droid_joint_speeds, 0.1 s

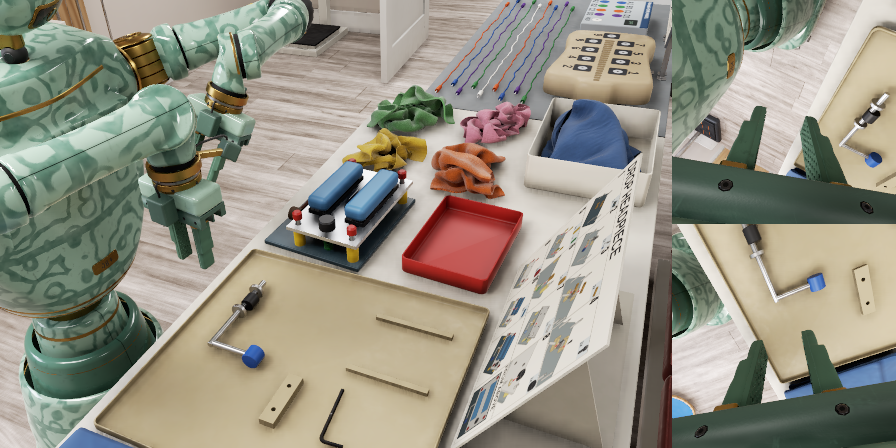R joints 117 24 -92 102 -112 112 -43, 471 -67 204, 1 0 -100, 100 -9 1, 34. L joints 116 53 -91 131 -81 88 -32, 328 120 205, -28 -37 -89, 94 8 -33, 34. Torso joints 243. Base. Camera 1021 -567 737, -43 70 -57, 87 49 -6

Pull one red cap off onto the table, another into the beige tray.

[0.00, 0.00, 0.00, -0.01, 0.00, 0.00, -0.01, 0.69, 0.35, -0.26, -0.28, -0.02, -0.62, 0.48, -0.35, 0.69, 0.000, 0.000, 0.000, 0.00]
